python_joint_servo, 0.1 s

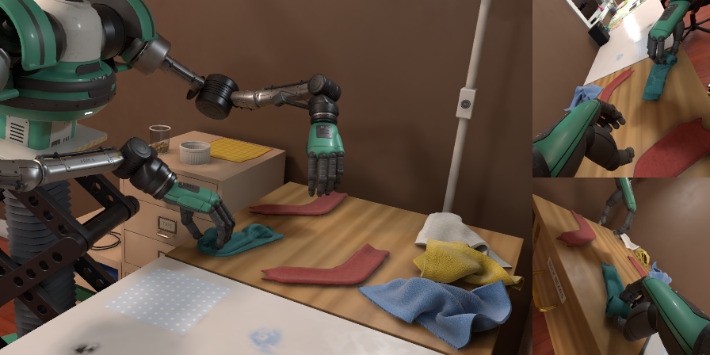R joints 48 60 -77 134 2 -58 70, 423 -94 196, 23 8 -97, 91 32 24, 15, tips 16 37 122, 21 65 124, 4 69 124, -12 67 122, -27 69 109. L joints 59 28 -37 78 74 -81 -48, 586 113 263, 1 0 -100, -25 97 0, 42, tips 15 -18 124, 21 -75 125, 4 -75 126, -13 -76 122, -27 -78 109. Torso joints 201. Base. Camera 748 -1023 670, -22 92 -33, 97 25 7
right.servo_j([0.846, 1.050, -1.349, 2.335, 0.032, -1.016, 1.226])
right.gripper.move(0.015)
right.move_thumb(0.016, 0.037, 0.122)
right.move_index(0.021, 0.065, 0.124)
right.move_middle(0.004, 0.069, 0.124)
right.move_ring(-0.012, 0.067, 0.122)
right.move_little(-0.027, 0.069, 0.109)
left.servo_j([1.025, 0.481, -0.649, 1.360, 1.286, -1.414, -0.833])
left.gripper.move(0.042)
left.move_thumb(0.015, -0.018, 0.124)
left.move_index(0.021, -0.075, 0.125)
left.move_middle(0.004, -0.075, 0.126)
left.move_ring(-0.013, -0.076, 0.122)
left.move_little(-0.027, -0.078, 0.109)
torso.move(0.201)
base.move(0.000, 0.000, 0.000)

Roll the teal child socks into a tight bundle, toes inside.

right.servo_j([0.838, 1.049, -1.347, 2.328, 0.009, -1.002, 1.237])
right.gripper.move(0.008)
right.move_thumb(0.016, 0.041, 0.121)
right.move_index(0.021, 0.061, 0.123)
right.move_middle(0.004, 0.065, 0.124)
right.move_ring(-0.012, 0.063, 0.122)
right.move_little(-0.027, 0.066, 0.109)
left.servo_j([1.025, 0.480, -0.650, 1.359, 1.286, -1.413, -0.834])
left.move_index(0.021, -0.076, 0.125)
